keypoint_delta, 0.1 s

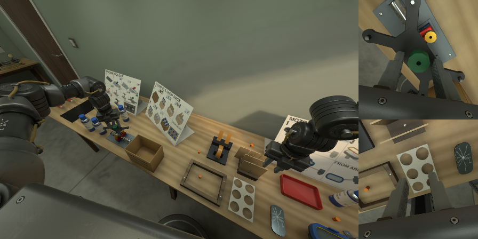R 372 486 206, 0 100 0, 83 0 -56, 31. L -414 583 514, 0 100 -1, 96 0 27, 42. Base. Camera 726, 0 71 70, 100 0 0

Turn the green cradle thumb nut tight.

R500500500 L501500500486500524512500475 B500500500
